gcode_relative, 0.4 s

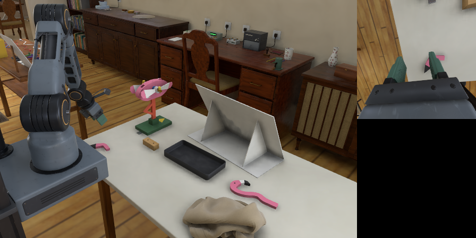R 383 282 903, 46 2 -89, -1 -100 -3, 54. Base. Camera -228 -827 1556, 63 62 -47, 70 -71 1

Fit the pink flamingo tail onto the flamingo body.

G91 G1 X-42.6 Y-17.4 Z-28.8 A-1.5 B1.8 C-15.2 S53.6
